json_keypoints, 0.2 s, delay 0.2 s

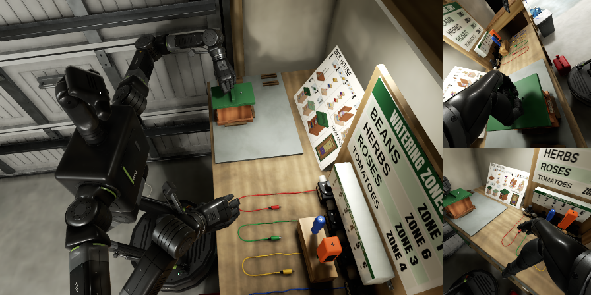R 367 -165 257, -19 46 -87, 92 39 0, 96, tips 15 -12 123, 21 106 124, 4 106 125, -13 107 122, -28 104 102. L 353 395 159, 5 -11 -99, -39 91 -12, 0, tips 18 -34 106, 19 -55 107, 6 -43 71, -10 -41 63, -21 -39 57. Base. Camera 486 -492 1015, -12 57 -81, 99 7 -9
{"right": {"points": [389.7, -219.9, 361.2, 313.2, -187.2, 257.1, 420.0, -141.8, 257.5], "thumb": [15.0, -12.1, 123.1], "index": [21.1, 105.7, 124.2], "middle": [4.0, 106.3, 125.3], "ring": [-12.5, 106.7, 121.6], "little": [-28.1, 104.4, 102.2]}, "left": {"points": [346.6, 408.3, 278.3, 348.7, 404.3, 158.0, 356.5, 386.1, 160.4], "thumb": [17.8, -34.2, 105.7], "index": [18.7, -55.1, 107.5], "middle": [6.3, -43.5, 71.3], "ring": [-9.6, -40.9, 63.4], "little": [-20.9, -39.2, 57.3]}, "base": [0.0, 0.0, 0.000]}

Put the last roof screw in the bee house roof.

{"right": {"points": [389.7, -219.9, 361.2, 313.1, -187.1, 257.2, 419.9, -141.8, 257.5], "thumb": [14.9, -12.0, 123.1]}, "left": {"points": [346.5, 403.0, 270.2, 348.5, 398.9, 149.9, 356.3, 380.7, 152.3], "thumb": [17.7, -34.4, 105.5], "index": [19.0, -54.7, 107.2], "middle": [6.3, -43.3, 71.9], "ring": [-9.7, -41.1, 63.3], "little": [-20.6, -39.2, 57.2]}, "base": [-0.1, 0.1, 0.000]}
